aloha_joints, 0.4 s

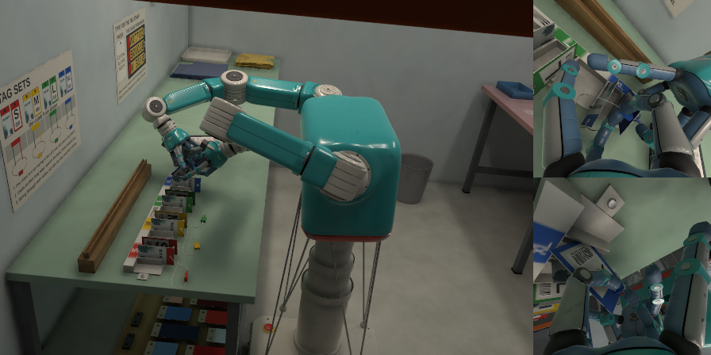R joints 95 31 -88 54 -40 103 42, 468 -103 79, -66 23 -72, -75 -8 66, 12, tips 0 -13 111, 96 0 109, 0 13 111, -97 0 108. L joints 115 12 -99 103 -130 84 123, 474 -72 83, 82 -3 -58, 57 -3 82, 2, tips 0 8 111, 76 0 121, 0 -8 111, -75 0 122. Torso joints 312. Base. Camera 227 1302 788, 0 -89 -46, -100 -5 8
[2.000, 0.202, -1.727, 1.792, -2.276, 1.474, 2.151, 0.02, 0.000, 0.008, 0.111, 0.076, 0.000, 0.121, 0.000, -0.008, 0.111, -0.075, 0.000, 0.122, 1.653, 0.544, -1.544, 0.937, -0.699, 1.795, 0.729, 0.10, 0.000, -0.013, 0.111, 0.096, 0.000, 0.109, 0.000, 0.013, 0.111, -0.097, 0.000, 0.108, 0.312, 0.000, 0.000, 0.000]

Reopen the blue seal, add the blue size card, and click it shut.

[2.000, 0.202, -1.727, 1.799, -2.275, 1.479, 2.155, 0.00, 0.000, -0.004, 0.101, 0.076, 0.000, 0.122, 0.000, 0.010, 0.094, -0.075, 0.000, 0.122, 1.653, 0.544, -1.544, 0.936, -0.699, 1.795, 0.729, 0.10, 0.000, -0.013, 0.111, 0.096, 0.000, 0.109, 0.000, 0.013, 0.111, -0.097, 0.000, 0.108, 0.312, 0.000, 0.000, 0.000]
